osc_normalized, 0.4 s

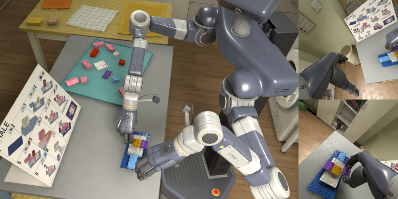R 455 150 77, 0 -1 -100, 32 95 -1, 26, tips 15 25 124, 24 66 125, 7 66 125, -10 43 56, -22 42 51. L 391 405 280, 0 0 -100, -100 0 0, 96, tips 15 12 123, 21 -106 124, 4 -106 125, -13 -107 122, -28 -104 102. Base. Camera 508 794 1034, -13 -66 -74, -99 13 5

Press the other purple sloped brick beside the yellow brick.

[0.002, 0.003, -0.014, 0.000, 0.000, 0.000, 0.77, 0.000, 0.000, 0.000, 0.000, 0.000, 0.000, 0.000, 0.000, 0.000, 0.000, 0.000, 0.000, 0.000, 0.000, 0.000, 0.000, 0.000, 0.000, 0.000, 0.000, 0.000, -1.00, 0.000, 0.000, 0.000, 0.000, 0.000, 0.000, 0.000, 0.000, 0.000, 0.000, 0.000, 0.000, 0.000, 0.000, 0.000, 0.000, 0.000, 0.000]
